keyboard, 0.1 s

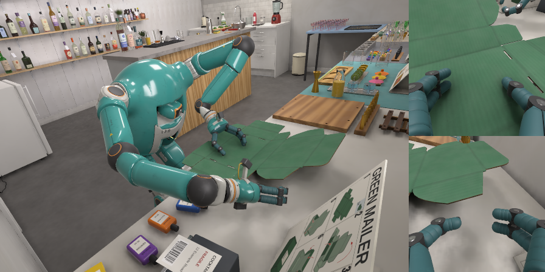R 146 473 524, 81 43 39, 54 -32 -78, 45, tips 0 -32 130, 12 30 131, -12 30 131. L 61 505 836, 47 52 -72, -86 9 -50, 84, tips 0 50 146, 12 -50 146, -12 -51 146. Base. Camera 1326, -5 47 88, 99 11 0

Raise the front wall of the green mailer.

R> d8 f7 w7 L> z2
